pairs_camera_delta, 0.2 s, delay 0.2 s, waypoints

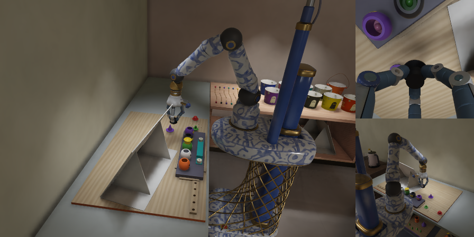R -22 3 1368, -7 88 47, -94 10 -32, 20, tips 0 -17 147, 16 10 146, -16 9 146. Base. Camera 787, 6 -88 -47

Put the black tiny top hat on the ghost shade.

position x=+55 y=+29 z=-71 rotation rx=+0.0 ry=+0.3 rz=-0.6 grip=-15 thumb thumb_x=+0 thumb_y=+7 thumb_z=-3 index index_x=-8 index_y=-4 index_z=-3 middle middle_x=+8 middle_y=-4 middle_z=-4 | base forward=+0 left=+0 turn_left=+0.0
